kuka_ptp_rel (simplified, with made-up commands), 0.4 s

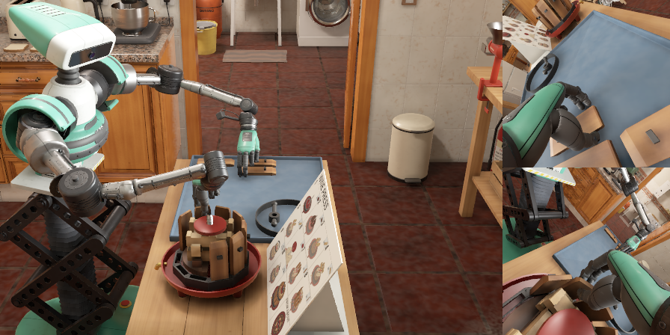R joints 80 47 -59 70 114 -104 -90, 515 -244 162, -2 6 -100, -46 88 6, 7, tips 15 34 124, 24 56 125, 5 56 125, -10 43 56, -22 42 51. L joints 72 59 -74 78 115 -67 -75, 527 273 22, 0 -2 -100, -13 99 -2, 50, tips 15 -14 124, 24 -79 126, 6 -79 126, -10 -40 65, -21 -39 60. Torso joints 227. Base. Camera 900 -1619 1030, -16 87 -46, 98 18 0

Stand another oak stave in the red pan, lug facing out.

R: PTP_REL {A1 -0.41, A2 -0.27, A3 -0.05, A4 -0.56, A5 -0.35, A6 0.21, A7 -0.61}
R: GRIP(0.0)
L: PTP_REL {A1 0.06, A2 -0.18, A3 -0.04, A4 -0.20, A5 -0.04, A6 -0.06, A7 0.02}
L: GRIP(50.0)
